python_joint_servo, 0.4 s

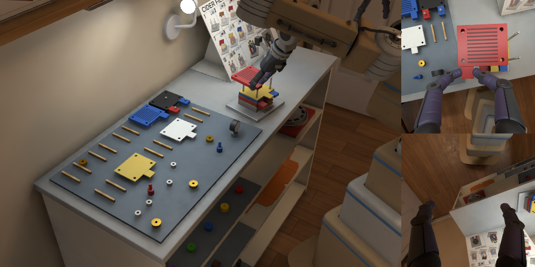R joints 132 10 -116 95 -69 39 84, 386 -133 267, 0 0 -100, 0 100 0, 126, tips 0 -74 146, 0 74 147. L joints 116 45 -119 131 -74 -19 -81, 399 319 150, 41 11 -90, 26 -97 0, 16, tips 0 16 145, 0 -17 146. Torso joints 502. Base. Camera -502 1072 871, 67 -41 -62, -52 -86 0
right.servo_j([2.309, 0.172, -2.017, 1.666, -1.200, 0.672, 1.460])
right.gripper.move(0.126)
right.move_thumb(0.000, -0.074, 0.146)
right.move_index(0.000, 0.074, 0.147)
left.servo_j([2.031, 0.777, -2.083, 2.290, -1.290, -0.332, -1.417])
left.gripper.move(0.016)
left.move_thumb(0.000, 0.016, 0.145)
left.move_index(0.000, -0.017, 0.146)
torso.move(0.502)
base.move(0.000, 0.000, 0.000)

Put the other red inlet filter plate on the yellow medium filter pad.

right.servo_j([2.309, 0.172, -2.017, 1.667, -1.200, 0.672, 1.461])
left.servo_j([2.037, 0.578, -2.114, 2.203, -1.241, -0.286, -1.306])
left.gripper.move(0.002)
left.move_thumb(0.000, -0.020, 0.122)
left.move_index(0.000, 0.034, 0.107)
